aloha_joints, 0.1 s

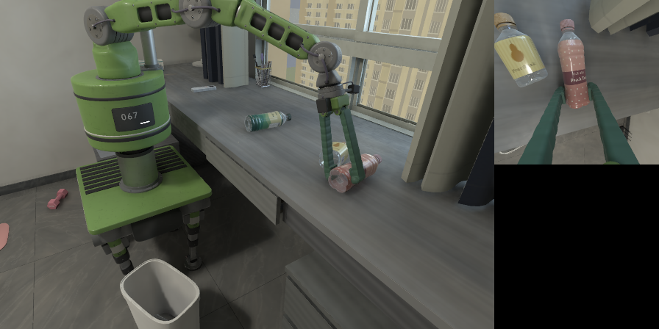R joints -30 76 36 -10 49 117, 854 413 846, 34 5 -94, 93 13 34, 61. Torso joints 12. Camera 1323 -187 1279, -75 45 -49, 52 85 -1
[-0.530, 1.332, 0.633, -0.167, 0.858, 2.047, 0.43, 0.012]

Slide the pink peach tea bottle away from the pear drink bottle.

[-0.533, 1.355, 0.583, -0.209, 0.920, 2.204, 0.37, 0.012]
